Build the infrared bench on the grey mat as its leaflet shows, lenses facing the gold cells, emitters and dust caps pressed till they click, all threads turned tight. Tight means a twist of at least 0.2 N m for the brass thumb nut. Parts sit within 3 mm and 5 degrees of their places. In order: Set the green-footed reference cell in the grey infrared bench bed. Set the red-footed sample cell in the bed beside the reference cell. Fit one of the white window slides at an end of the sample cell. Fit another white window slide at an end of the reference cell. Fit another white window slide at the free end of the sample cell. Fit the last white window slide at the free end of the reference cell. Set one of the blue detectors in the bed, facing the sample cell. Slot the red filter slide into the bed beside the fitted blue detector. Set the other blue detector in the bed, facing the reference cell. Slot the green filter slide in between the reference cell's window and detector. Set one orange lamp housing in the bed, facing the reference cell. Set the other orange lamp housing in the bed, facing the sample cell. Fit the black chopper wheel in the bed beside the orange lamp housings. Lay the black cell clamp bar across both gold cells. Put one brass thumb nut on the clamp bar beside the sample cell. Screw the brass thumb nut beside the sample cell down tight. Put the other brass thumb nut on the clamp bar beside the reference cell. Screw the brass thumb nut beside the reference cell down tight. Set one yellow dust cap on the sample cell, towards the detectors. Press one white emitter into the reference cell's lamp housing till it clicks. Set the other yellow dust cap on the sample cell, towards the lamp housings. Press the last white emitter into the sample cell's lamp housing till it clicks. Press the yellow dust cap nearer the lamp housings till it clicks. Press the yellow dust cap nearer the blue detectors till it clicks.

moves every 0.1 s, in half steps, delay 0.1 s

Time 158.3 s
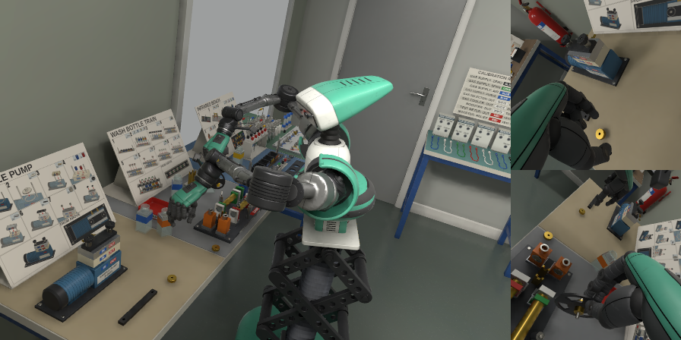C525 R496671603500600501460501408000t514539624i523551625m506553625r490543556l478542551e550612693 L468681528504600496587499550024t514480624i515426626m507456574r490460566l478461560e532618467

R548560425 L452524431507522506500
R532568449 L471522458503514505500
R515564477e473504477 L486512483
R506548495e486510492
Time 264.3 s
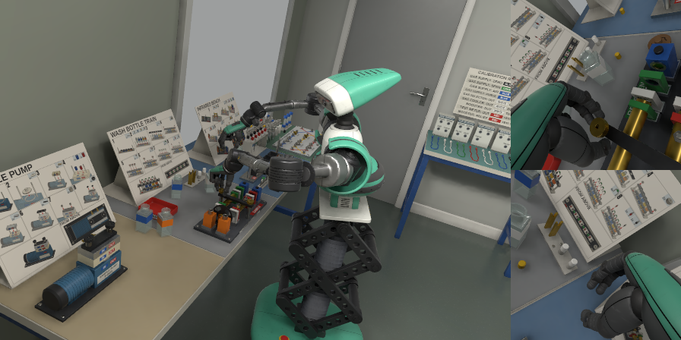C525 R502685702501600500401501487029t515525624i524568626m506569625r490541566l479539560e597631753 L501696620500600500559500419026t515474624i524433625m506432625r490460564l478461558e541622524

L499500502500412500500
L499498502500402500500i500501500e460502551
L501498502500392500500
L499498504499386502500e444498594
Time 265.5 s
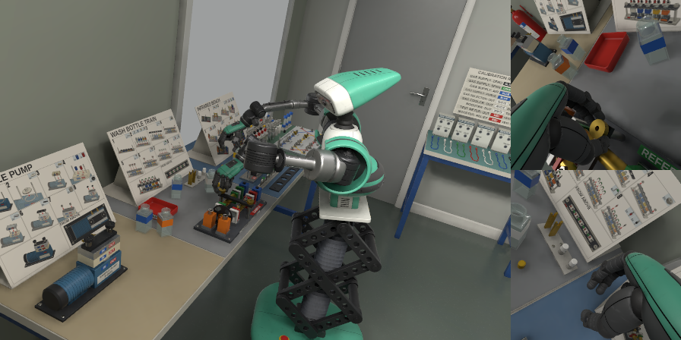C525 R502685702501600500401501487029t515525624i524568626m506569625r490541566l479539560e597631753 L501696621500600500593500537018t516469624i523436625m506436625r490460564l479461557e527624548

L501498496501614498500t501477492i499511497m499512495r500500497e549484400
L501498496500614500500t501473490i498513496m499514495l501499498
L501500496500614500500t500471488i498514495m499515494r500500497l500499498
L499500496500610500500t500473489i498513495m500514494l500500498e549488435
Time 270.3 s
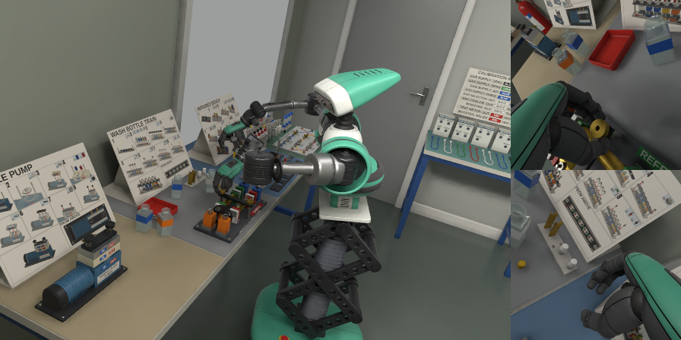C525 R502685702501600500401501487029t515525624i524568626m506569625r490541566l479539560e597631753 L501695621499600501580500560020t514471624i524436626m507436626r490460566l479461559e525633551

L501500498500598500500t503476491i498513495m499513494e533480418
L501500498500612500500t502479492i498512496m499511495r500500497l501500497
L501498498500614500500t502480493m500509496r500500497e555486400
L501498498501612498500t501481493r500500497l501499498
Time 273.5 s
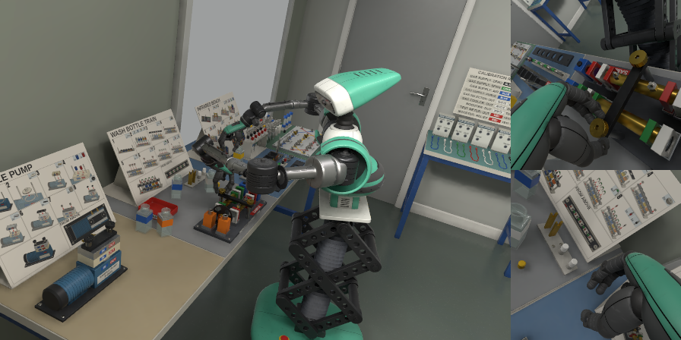C525 R502684702501600500401501487029t515525624i524568626m506569625r490541566l479539560e597630753 L500696620499600499439498421025t515472624i525432626m506432625r490458558l478460553e531636537

L502498499502386501500
L502498499502392499500
L502498501504406501500e537472455
L502498501502416501500
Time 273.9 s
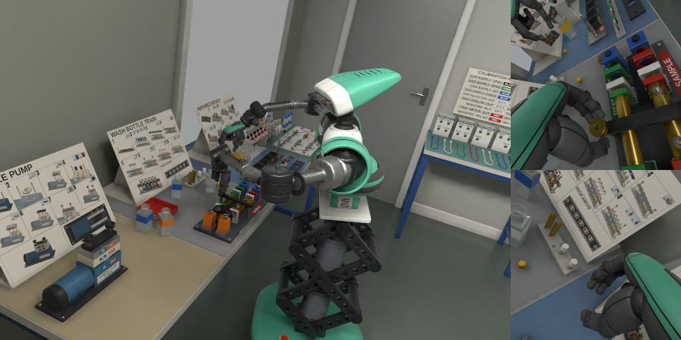C525 R502685702501600500401501487029t515525624i524568626m506569625r490541566l479539560e597631753 L501696620500600499511499401025t515472624i525432626m506432626r490458558l478460553e540632523

L502498501502420501500i499501500
L503500503502420501500
L501500502500420500500
L502498501500414500500
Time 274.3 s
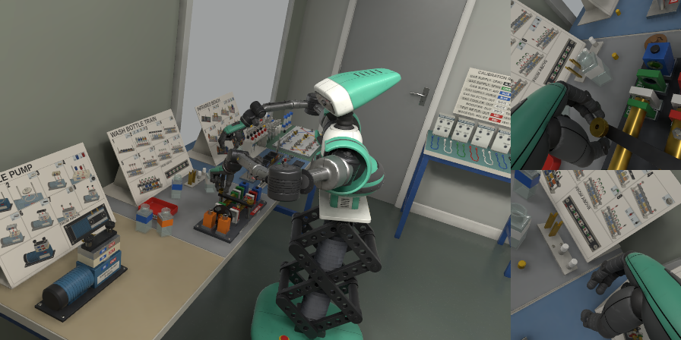C525 R502685702501600500401501487029t515525624i524568626m506569625r490541566l479539560e597631753 L501696620500600500558500419025t515472624i524432626m506432626r490458558l478460553e542629522

L500500500500404500500
L499500502500396500500i500501499
L499498504500390500500
L501498504499386502500i500501499e442510595
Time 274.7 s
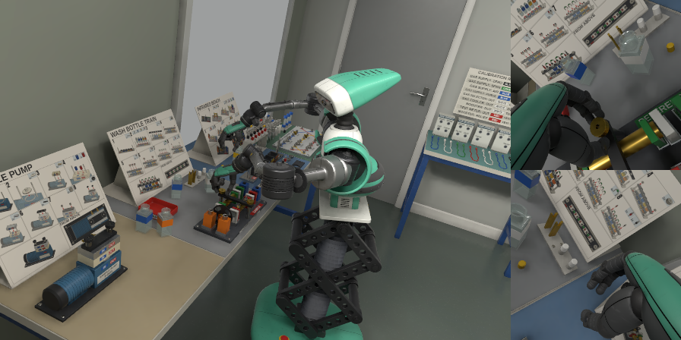C525 R502684702501600500401501487029t515525624i524568626m506569625r490541566l479539560e597631753 L501695621501600501599499486025t515472624i524432625m506432625r490458558l478460553e534632532

L499500504498384501500
L499500502498392499500t500497501i500499501m500505500r500502508l501501507e457508600
L501502502499414498500t500501501i500498501e471484583
L502498501498450499500t500499500i499500500m500501500e484464554
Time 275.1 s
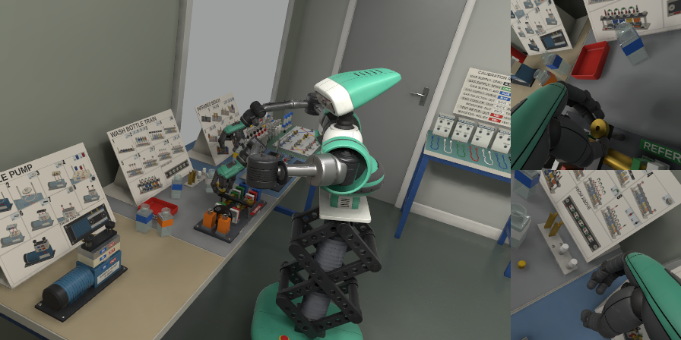C525 R502685702501600500401501487029t515525624i524568626m506569625r490541566l479539560e597631753 L501696621500600501582499557024t515472625i524431626m506434626r490460565l479461559e525632551

L502498501498500499500t501488496i499507498m500506497r499500500l501500500
L502500499498548499500t503475491i499513496m499512494r500500497l500500497
L501498498501586498500t503475490i499512496m499513494l501500497
L501498496501606498500t501479492i499510497m500512495r500500497l501500497
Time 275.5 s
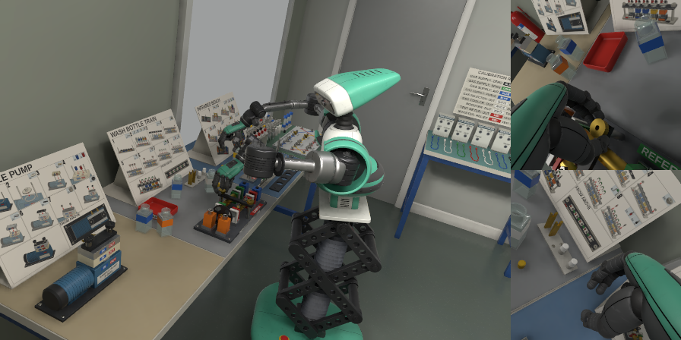C525 R502685702501600500401501487029t515525624i524568626m506569625r490541566l479539560e597631753 L501696621500600500590500543018t516468623i524435624m506435625r490460564l479461558e527628546

L501498496500614500500t501478491r500500497
L499498498500614500500t501475490i498512497m500513495l500500498e556494404
L501498498500612500500t502472488i497514496m499515494r500500497l500500498
L501498498502606501500t502470487i497515495m499516493l500500498e546492443
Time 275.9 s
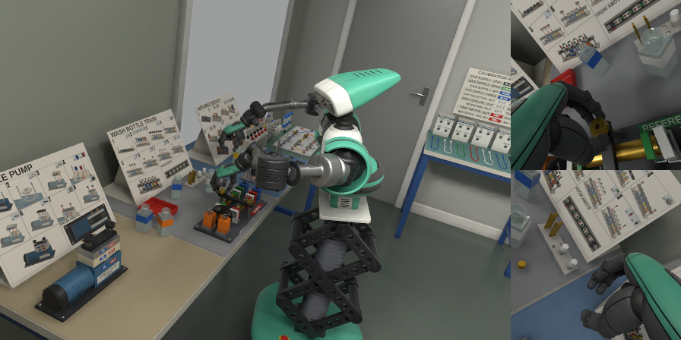C525 R502685702501600500401501487029t515525624i524568626m506569625r490541566l479539560e597631753 L501696620501600499593499463017t516467623i524435625m506436625r490460561l479461555e537627527

L499498498502594501500t502472488m500515493r500499497l500499498
L499498498502582499500t501474489i498514496m501514494l500499498
L498498499502576499500t501475490
L498498499502574501500t500477491i498513496m501513495r500499499l500499499
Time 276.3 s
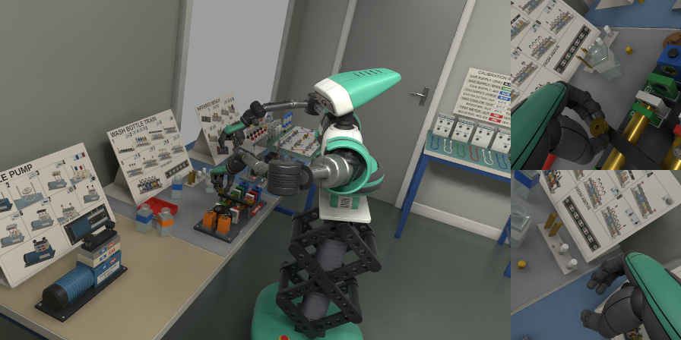C525 R502685702501600500401501487029t515525624i524568626m506569625r490541566l479539560e597631753 L501696620500600499551499414016t516467623i524435625m505436625r490459558l479460552e541626522

L500498500500574500500t500478491i498512496m500512495l500499499
L500498500500578500500t500480493i498510497m500511496r499499499e482546518
L498498499500592500500t500482493m500510496r499499499e474564530
L498498499500606500500t500482494i498509497r500499499
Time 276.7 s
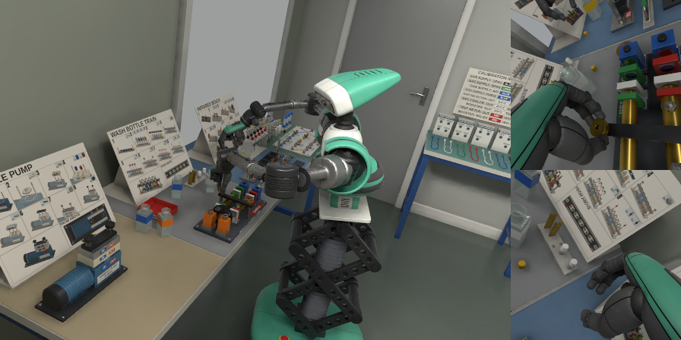C525 R502685702501600500401501487029t515525624i524568626m506569625r490541566l479539560e597630753 L501696620500600499497499400017t516467624i524435625m505436625r490458556l478459551e538635526

L498498499500614500500t500483494r500499499
L500498500500616500500t500482494
L500498500500616500500e452502598
L500498500498612499500t500485495i499508498m500508497e457486600
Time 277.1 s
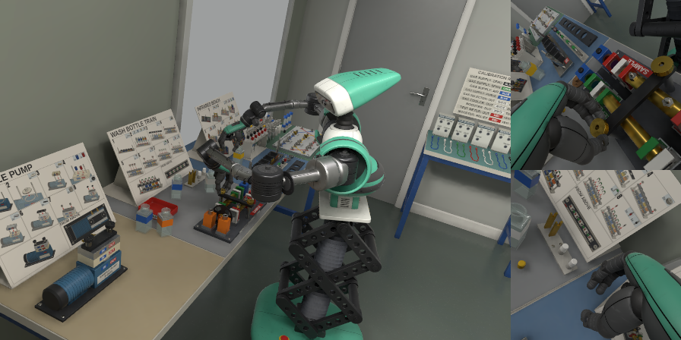C525 R502685702501600500401501487029t515525624i524568626m506569625r490541566l479539560e597630753 L500696620500600501418500442017t515468624i524435625m506436625r490457556l478459551e528639544

L500496500498592501500t500495499i500502500m500503499
L500496500499568502500t501500500i500499500m500499500
L501496498500538500500t501501500i500498500m500499500
L502498499t500501500i500498500m500498500
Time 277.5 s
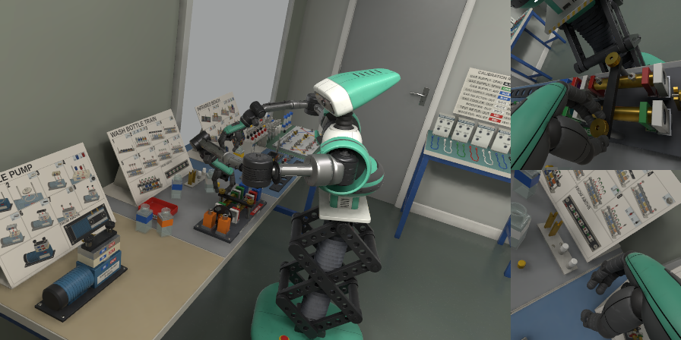C525 R502685702501600500401501487029t515525624i524568626m506569625r490541566l479539560e597631753 L500695621500600501400500490021t516470624i524433625m505434626r490457556l478459551e524638556

hold
Li499500500
L500500500499496502500t500500499i500502500e501492498
L500500500499476502500i500502500e503494484
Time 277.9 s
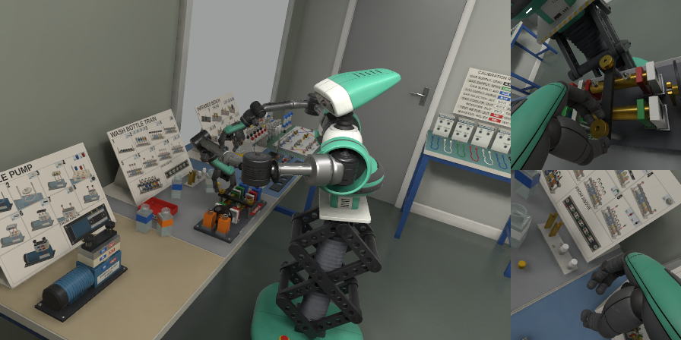C525 R502685702501600500401501487029t515525624i524568626m506569625r490541566l479539560e597631753 L500695621500600500400500491023t515471624i524433625m505433626r490457556l478459551e524637556

L501500498498450499500
L501502496500420500500
L499500496500398500500e531498411
L499500496500388500500
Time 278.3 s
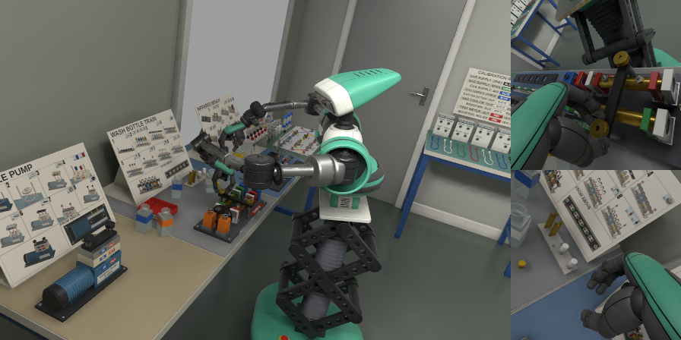C525 R502685702501600500401501487029t515525624i524568626m506569625r490541566l479539560e597631753 L500696620499600499414499450023t515471623i524434625m505433626r490457556l478459551e528637544

L501498498502386501500i499501499
L501498498502386501500i499502499e553482414
L501498498502388501500
L500498500501400502500
